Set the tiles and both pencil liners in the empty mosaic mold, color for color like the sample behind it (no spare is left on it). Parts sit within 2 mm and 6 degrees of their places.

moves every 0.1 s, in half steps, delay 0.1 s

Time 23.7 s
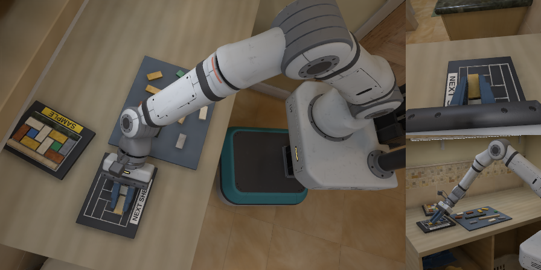C569 R476677256480563425404500526020e553573313

hold
hold
R502500499500500500510
R502500499500498500507
hold
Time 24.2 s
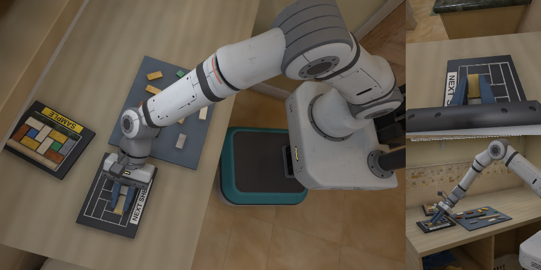C569 R476677256479564426404500527021e553573312

hold
R500498500
R500492500
R500482500
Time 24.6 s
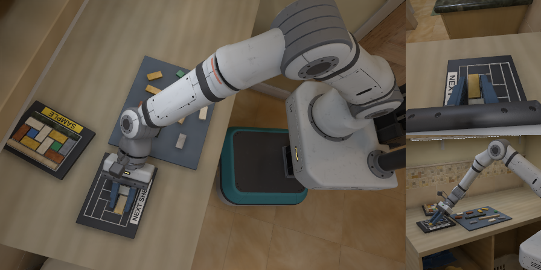C569 R476677256480564426404500526027e552573312

R504476505
R508472512500502500500
R518468532
R529464556500504500500
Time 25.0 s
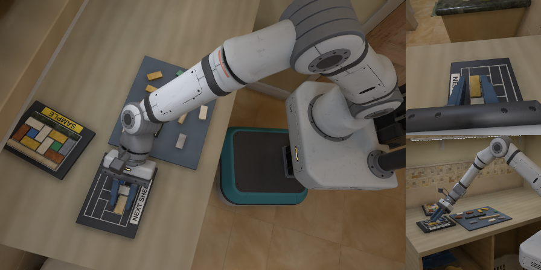C569 R477672258479564426404500527027e555570313

R543466581498504501500
R554472595498504501500
R558480602500504500500
R559486605502504499500
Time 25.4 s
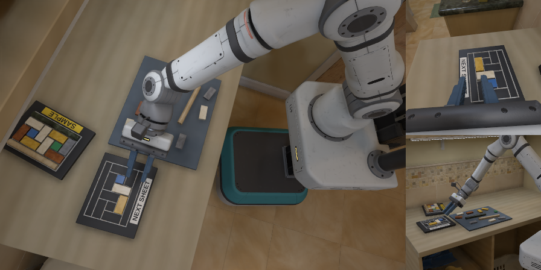C569 R487665276476563426405500530027e562560322

R559490605500504500500
R559494605499506498500
R559500605
R559502605502504499500
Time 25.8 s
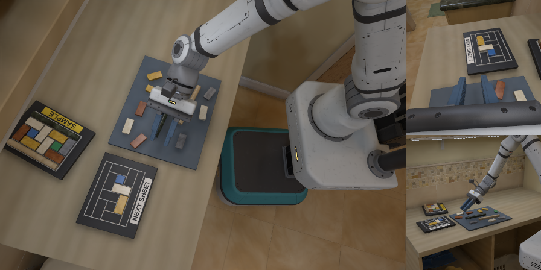C569 R500663299473563427406500534027e571552334

R559506605500506500500
R559510605500504500500
R557514606500504500500
R556520604502504499500
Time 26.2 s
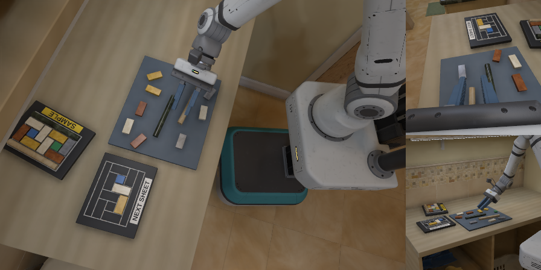C569 R513665322470563428407500538027e578550346

R549526587501504498500
R538530570
R524530545500502500500
R513526523
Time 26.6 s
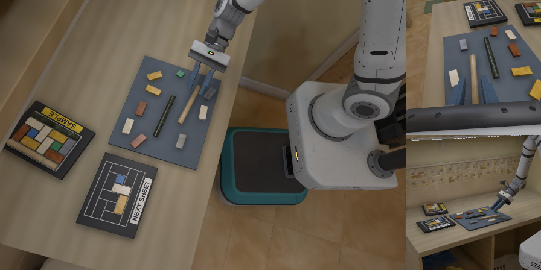C569 R522670340469563429409500540027e580551357

R504516507
hold
R500500500
hold
R499500498
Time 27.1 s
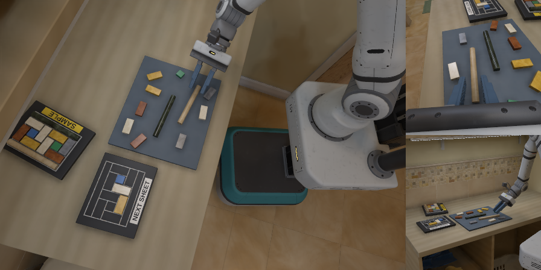C569 R523673342468563429409500541027e579553360

R493504483
R486508469
R482512460
R481514458
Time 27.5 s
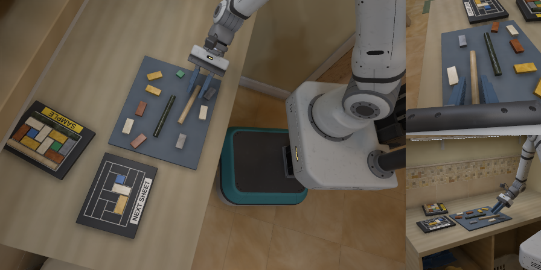C569 R521674337468563429409500541027e578553359

R487516471
R493520485
R496516495
R498510499
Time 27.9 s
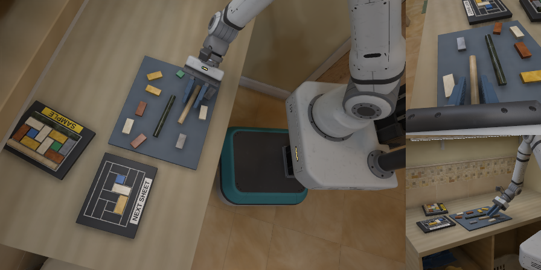C569 R519678332468563429409500541027e573556356

hold
hold
R502500501500500500484
hold
R500500500
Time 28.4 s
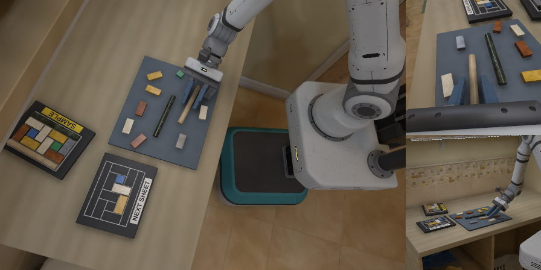C569 R519679332468563429409500541027e572557357

hold
hold
hold
hold
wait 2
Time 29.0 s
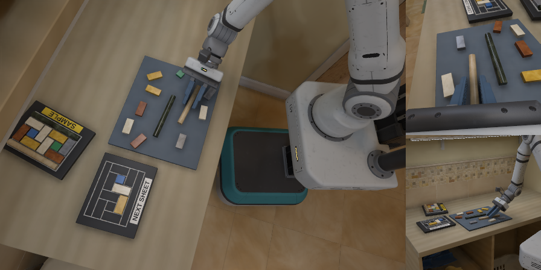C569 R519679332468563429409500541017e572557357

hold
hold
R500498500500500500496
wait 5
R499488498
R496474493
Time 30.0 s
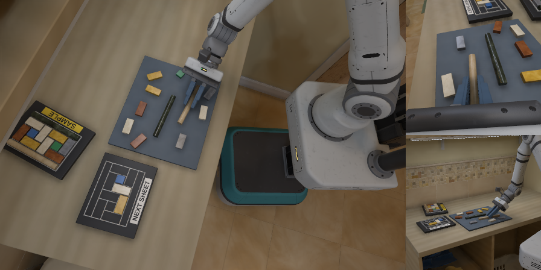C569 R519679332468563429409500541014e572557356

R484460482
R471452465500498500500
R452452445500496500500
R437456429500494500500
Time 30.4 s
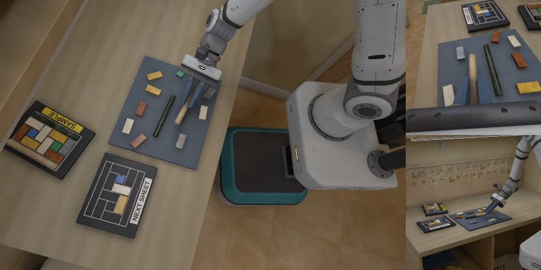C569 R515671327469563429408500540014e576552351

R430466421500494500500
R427476418500494500500
R427482418498496501500
R425488418498496501500
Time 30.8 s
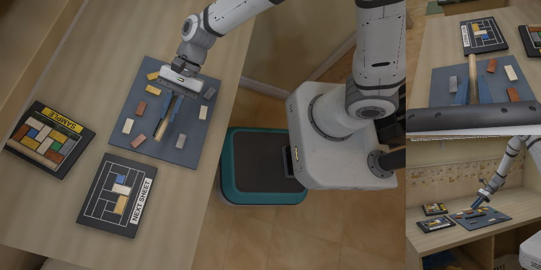C569 R500664311473564428407500536014e572552341

R425494418500494500500
R425498416500494500500
R425504416500496500500
R425510418499496502500
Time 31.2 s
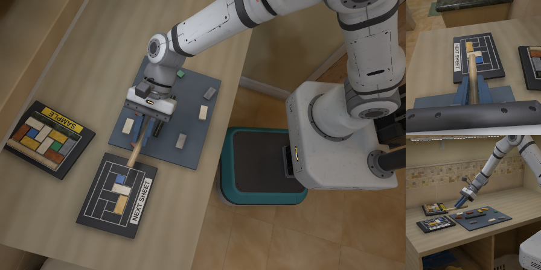C569 R484662292476564427405501532014e564558332

R425518418499496502500
R428524421500496500500
R441532434500496500500
R454536451
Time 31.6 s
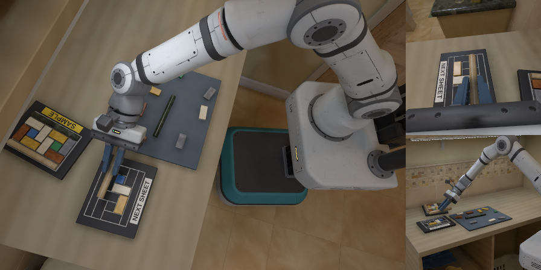C569 R468665274479564426404501528014e554570323

R471534473
R486528489
R497516497500498500500
R500506500500498500500
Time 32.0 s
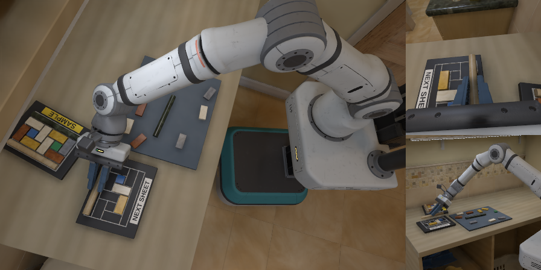C569 R461673267479563426404501527014e548579319

hold
R501498502
hold
hold
R500508500
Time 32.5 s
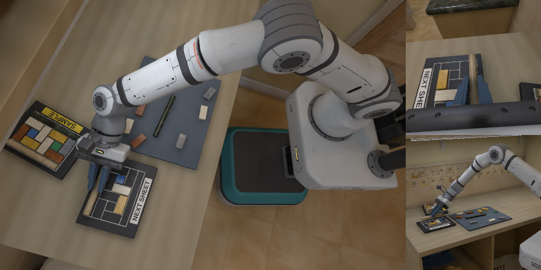C569 R461673267480564425404501526014e547580319

R499516498498500501500
R499518498
R500514500
R500508500
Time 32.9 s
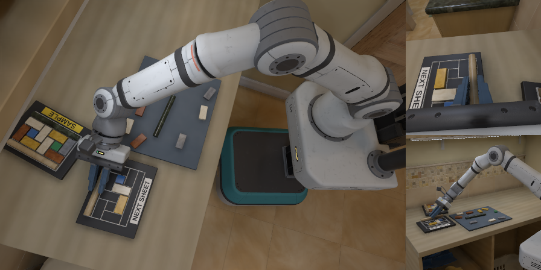C569 R461676267480563425404501526014e546582318

R500504500
hold
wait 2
R502500499500500500510
R502500499500500500507
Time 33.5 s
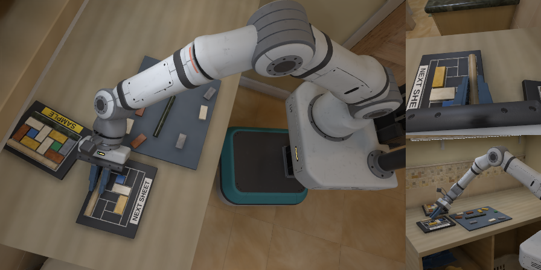C569 R461678267480563425404501526014e546582318

hold
hold
R500494500
R500486500
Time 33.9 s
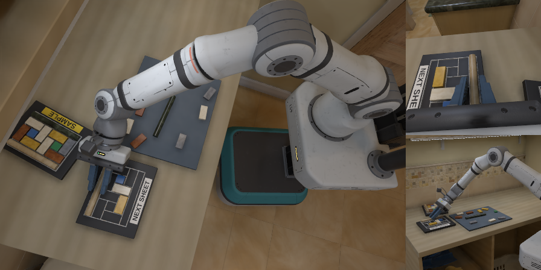C569 R461678267480563425404501526021e546582318

R501478502
R502476506
R506472519500500500512
R513468538498500501500
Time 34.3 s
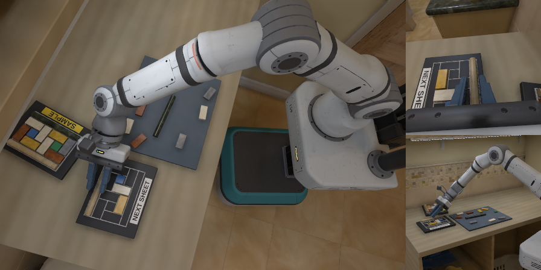C569 R461674267480563425404501526021e547580319

R520468561
R527472582496498501500
R530482593496498501500
R531492597496498501500
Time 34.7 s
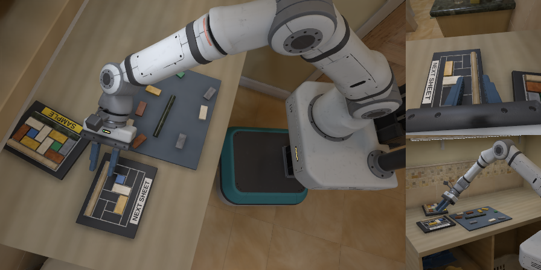C569 R465667279480561424403500526033e551573326

R531500597496498501500
R531508597496498501500
R528514588
R523522570498498501500
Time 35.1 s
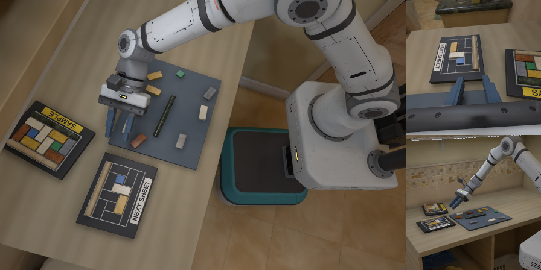C569 R472667301480559422403500525033e554570338

R516526547498498501500
R508526527
R503518511
hold
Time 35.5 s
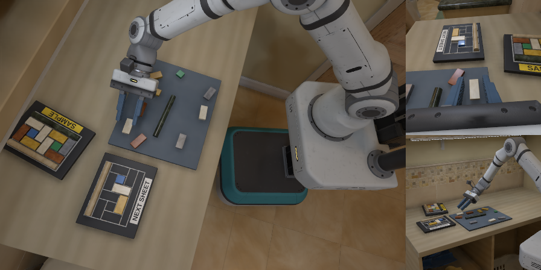C569 R476672312480558421403500524033e553573345

hold
R502500499
hold
R499502498
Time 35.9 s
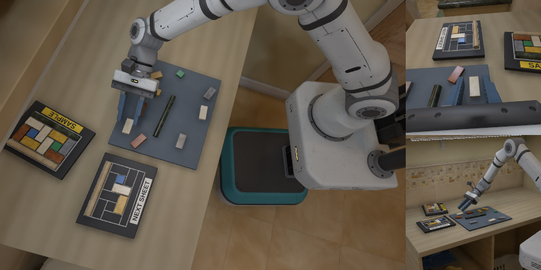C569 R476673313480558421403500524033e553573345

R498508492
R497516490498498499500
R498520492
R499518498500500500500
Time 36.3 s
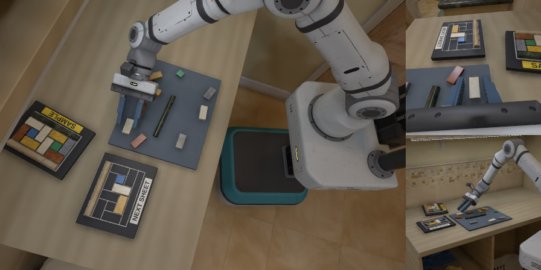C569 R475676311481557420403501523033e552575345

R500512500
R502506499
hold
R500500500
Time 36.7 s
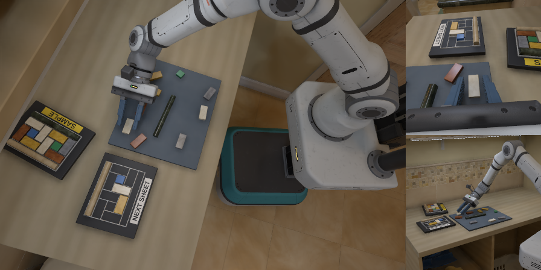C569 R475678311481557420403500524033e550577345

R500500500500500500484
hold
hold
hold
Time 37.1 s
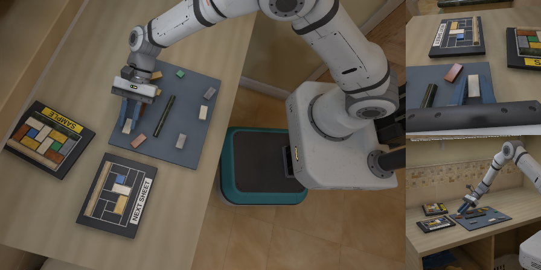C569 R475678311481557420403500523020e550577345

R500496500
R502486499
R502474493500500500496
R504462478
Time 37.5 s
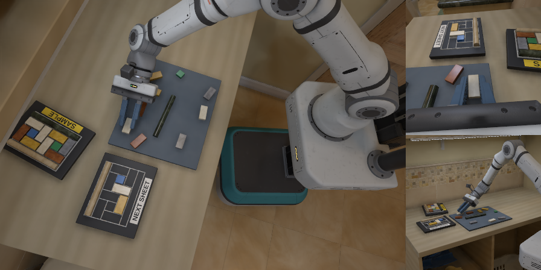C569 R475676311481557420403500524020e551576345

R506452458
R512454429500502500500
R515464406
R516480395500502500500
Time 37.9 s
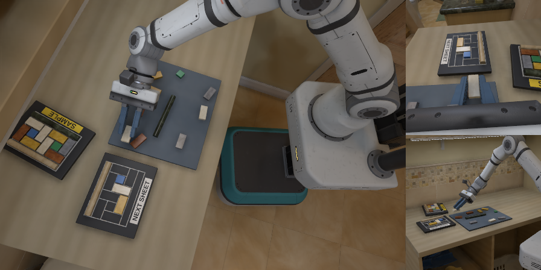C569 R477667299480557421403500524020e555569339

R514496395
R513514411498502501500
R511524432
R507528460500502500500
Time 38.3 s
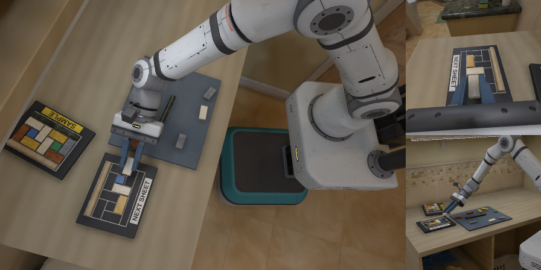C569 R480668278479557421403500526020e557566327

R502524480
R502514493
hold
hold
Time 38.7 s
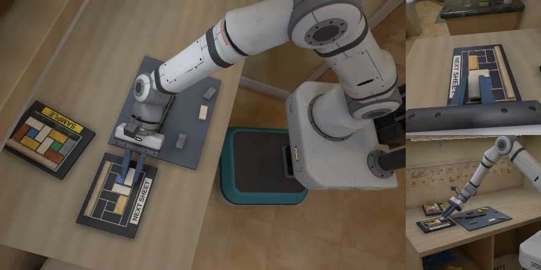C569 R481672274479558421404500526020e555568324

hold
R498508501
R500516500
R500518500
R500514500
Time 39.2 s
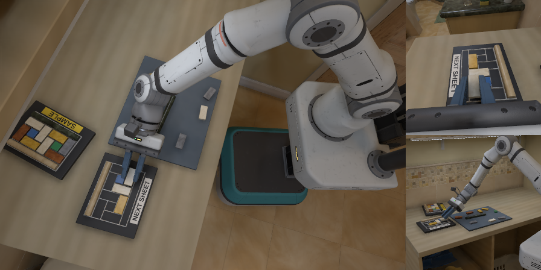C569 R481674274479558421403500526020e554569324

R500510500
R500506500
hold
hold
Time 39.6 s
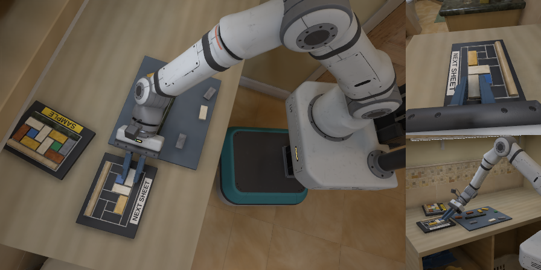C569 R481676274479558421403500526020e553570324

R500500500499500498510
R500500500499500498507
hold
hold
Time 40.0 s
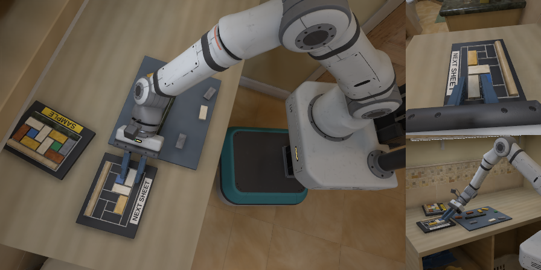C569 R481676274479558421403501526027e553571324

R500496500
R500490500
R502482501
R504478505
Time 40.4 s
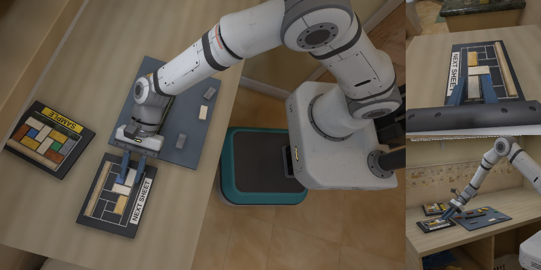C569 R481675274479558421403501526027e553570324

R505474511
R513472529500502500500
R521470550
R530472572502502499500
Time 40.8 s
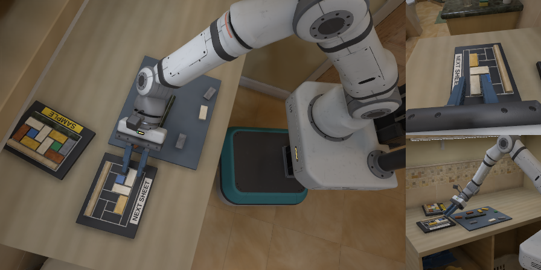C569 R483669279478557421404501527027e557566325

R535478590502504499500
R540484597502504499500
R540492599502504499500
R540498597502504499500
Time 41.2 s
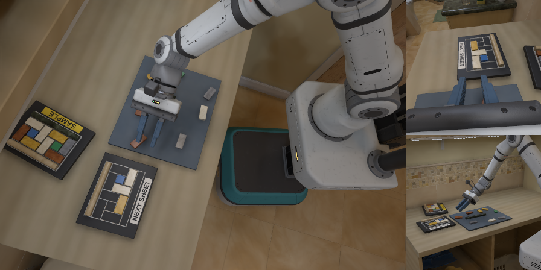C569 R491665298476558422405501530027e563559335

R540504599502504499500
R540510597
R538516593502502499500
R532524580504502499500
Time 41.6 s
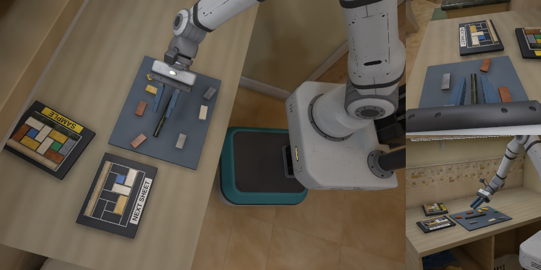C569 R499666320474559424405500533027e568557346

R527528561502502499500
R515528537
R508524519
R502514508
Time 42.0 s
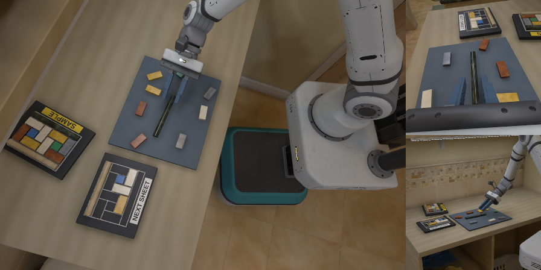C569 R504672331473560424406500534027e569559355

hold
hold
hold
R495502483502502499500
R488506466
